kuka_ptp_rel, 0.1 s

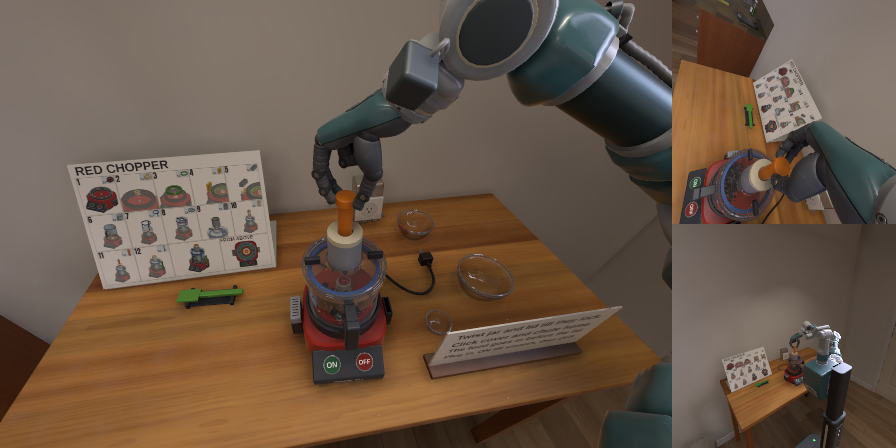R joints 108 54 -68 119 105 -80 21, 417 -71 349, 0 1 -100, 64 77 1, 20, tips 15 28 125, 23 64 125, 5 64 125, -10 43 56, -22 42 51. Torso joints 687. Base. Camera 136 -16 555, 74 -11 -67, -15 -99 0

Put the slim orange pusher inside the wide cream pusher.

PTP_REL {A1 -0.92, A2 0.46, A3 -0.30, A4 0.93, A5 -0.83, A6 0.79, A7 0.12}
GRIP(5.5)
